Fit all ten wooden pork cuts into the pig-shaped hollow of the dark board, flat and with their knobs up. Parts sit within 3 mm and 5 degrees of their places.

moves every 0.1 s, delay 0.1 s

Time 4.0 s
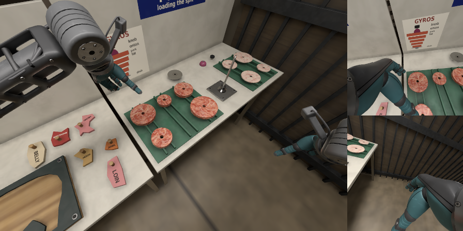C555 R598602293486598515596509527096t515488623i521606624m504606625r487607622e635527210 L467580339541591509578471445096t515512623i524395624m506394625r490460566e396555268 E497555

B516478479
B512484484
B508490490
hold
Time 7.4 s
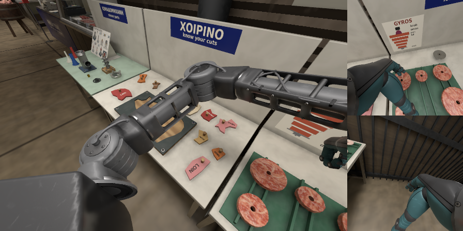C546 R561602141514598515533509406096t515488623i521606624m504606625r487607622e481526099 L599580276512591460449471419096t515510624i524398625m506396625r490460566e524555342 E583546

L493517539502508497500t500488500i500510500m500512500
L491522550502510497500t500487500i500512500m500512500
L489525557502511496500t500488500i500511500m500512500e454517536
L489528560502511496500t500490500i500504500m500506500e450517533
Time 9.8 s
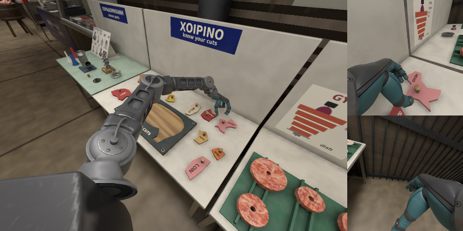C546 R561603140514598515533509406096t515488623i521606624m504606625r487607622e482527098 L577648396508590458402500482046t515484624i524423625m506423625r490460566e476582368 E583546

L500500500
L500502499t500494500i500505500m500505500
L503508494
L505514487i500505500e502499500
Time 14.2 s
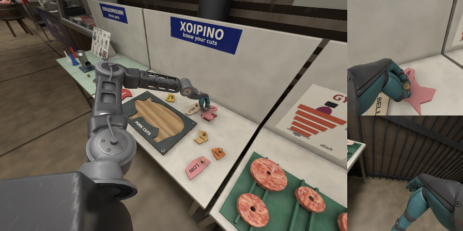C546 R561603140514598515533509406096t515488623i521606624m504606625r487607622e482527098 L548640399532591474438500422008t515468624i524444626m506444625r490457556e438567365 E583546

L459496514500472500500
L459497514500473500500
L459498514500473500500
L459499513500473500500
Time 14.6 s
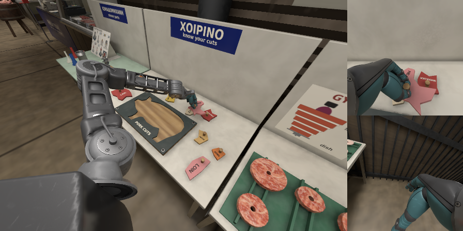C546 R561603140514598515534509406096t515488623i521606624m504606625r487607622e482527098 L531639405540591488473499404008t515468624i524444626m506444625r490457556e425564360 E583546

L459499513500473500500
L459499513499473500500
L460499514500472500500
L460500513500473501500e490503493
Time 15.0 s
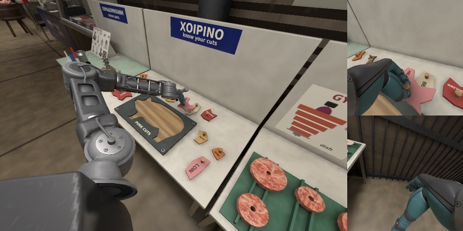C546 R561603140514598515533509406096t515488623i521606624m504606625r487607622e482527098 L514638411542591504512499401008t515468624i524444626m506444625r490457556e417563355 E583546

L460500513500473501500e491504494
L460501513499473500500
L461501513499473500500i498509497
L461502514500473501500
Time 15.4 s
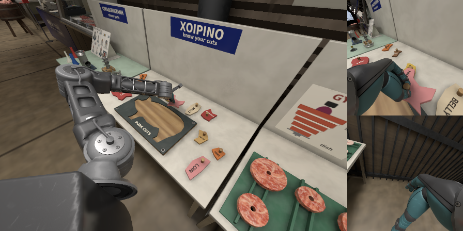C546 R561602141514598515533509406096t515488623i521606624m504606625r487607622e481526099 L497637419536591521553498415008t515468624i524444626m506444625r490457556e414563353 E583546

L460502514500473501500
L460503513500473500500
L461503513500473500500
L462504514500473501500
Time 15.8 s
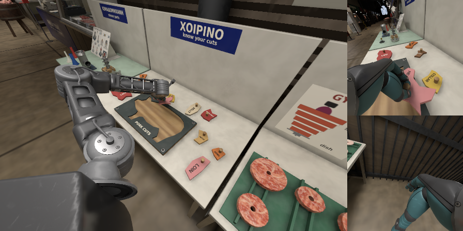C546 R561602141514598515533509406096t515488623i521606624m504606625r487607622e481526099 L482638425527591532579498438009t515468624i523444626m506444625r490457556e414563353 E583546

L462505514499473501500
L461506514500473500500e504508504
L461508514500474500500
L466510513500477500500
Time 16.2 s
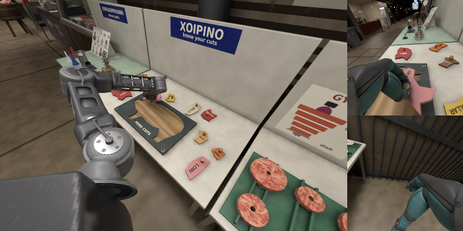C546 R561602141514598515533509406096t515488623i521606624m504606625r487607622e481526099 L463641432510591539598498478009t515468624i523444626m506444625r490457556e416566355 E583546

L471510511500480500500
L478511508500484500500
L483512506500488501500
L490512504500493501500
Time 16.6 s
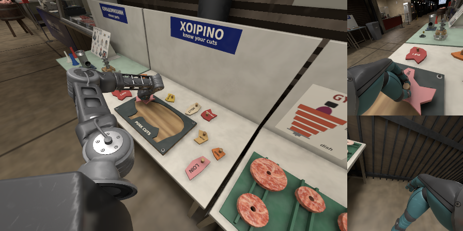C546 R561601141514598515533509406096t515488623i521606624m504606625r487607622e481526099 L453645435502591540600498500009t515468624i523444626m506444625r490457556e418567357 E583546

L496509502500497500500t502489497m500503499
L498505501t501491498i499507497m500502499
hold
L500500500
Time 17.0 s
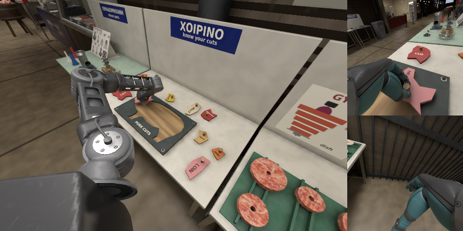C546 R561601141514598515533509406096t515488623i521606624m504606625r487607622e481526099 L451649436499591540600498505009t514468625i524445625m506444625r490457556e420568358 E583546

hold
hold
L499501500499500500500
L498502501499500499500
L498503501499500498500
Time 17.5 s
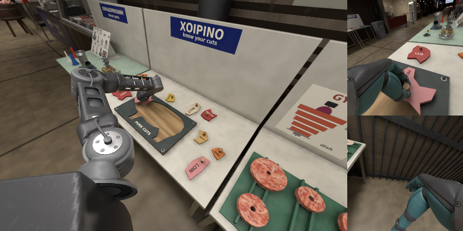C546 R561601141514598515533509406096t515488623i521606624m504606625r487607622e481526099 L451649436499592540600498505009t514468625i524445625m506444625r490457556e420568358 E583546

L498503501498500498500
hold
hold
hold
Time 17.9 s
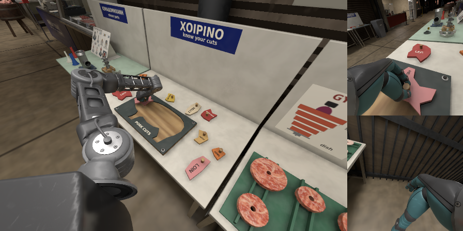C546 R561601141514598515533509406096t515488623i521606624m504606625r487607622e481526099 L450650437502593538600496505009t514468625i524445625m506444625r490457556e420569358 E583546

L499500500500499499500t503489497i498508498m500503499
L499501500499499498500t503487496i498508497
Li498509497m500504499
L500501501
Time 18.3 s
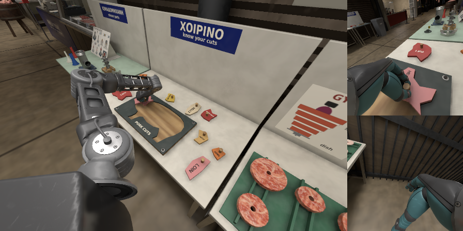C546 R561601141514598515533509406096t515488623i521606624m504606625r487607622e481526099 L450650437503593537600495506009t515468625i524445626m506444625r490457556e420569358 E583546

L500503500m500504498
L500506500
L500505500
L500503500
